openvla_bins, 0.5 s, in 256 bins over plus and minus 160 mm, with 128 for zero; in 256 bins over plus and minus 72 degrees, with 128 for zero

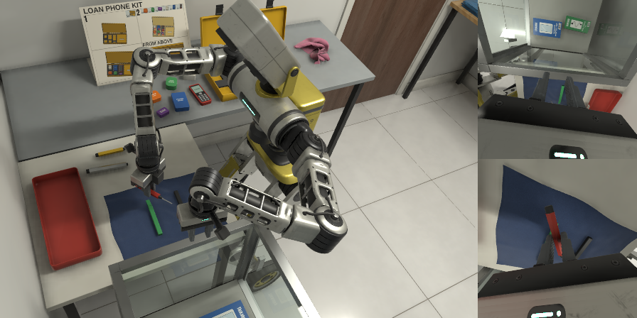R -282 99 1302, -13 64 76, 47 -63 61, 15. L -99 189 1037, -13 64 75, -93 18 -32, 32. Base. Camera 1152, 13 -64 -76

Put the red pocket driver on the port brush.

179 156 135 121 164 172 18 128 128 128 128 128 128 73 128 128 128
